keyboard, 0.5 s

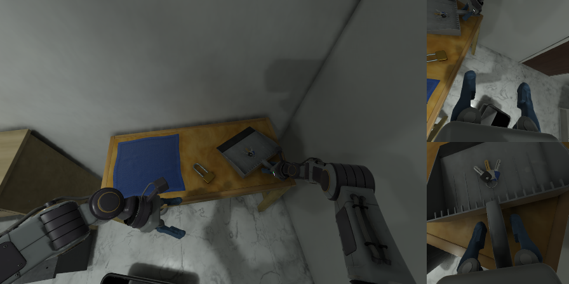R 261 772 352, -35 81 46, 80 0 60, 41. L -91 494 86, 73 69 1, 21 -21 -96, 72. Base. Camera 1430, 0 84 54, 100 0 0

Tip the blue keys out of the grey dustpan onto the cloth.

R> x41
